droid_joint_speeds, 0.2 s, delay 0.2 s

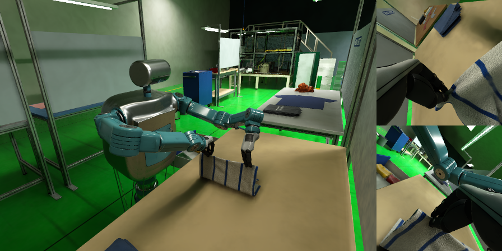R joints 109 26 -111 111 -55 12 144, 408 84 958, -1 42 -91, 0 91 42, 0, tips 16 34 125, 21 50 126, 5 48 125. L joints 76 20 -45 73 77 -81 -44, 609 85 957, 14 -1 -99, -16 99 -3, 0, tips 12 -36 124, 21 -49 125, 3 -48 126. Torso joints 251. Base. Camera 876 -701 1435, -57 75 -34, 80 59 -3

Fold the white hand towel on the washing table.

[-0.55, 0.39, 0.31, 0.04, 0.02, 0.21, -0.54, 1.00, 0.000, 0.000, 0.000, 0.000, 0.000, 0.000, 0.000, 0.000, 0.000, -0.04, -0.21, -0.16, -0.11, -0.21, 0.12, 0.08, 1.00, 0.000, 0.000, 0.000, 0.000, 0.000, 0.000, 0.000, 0.000, 0.000, 0.000, 0.000, 0.000, 0.00]
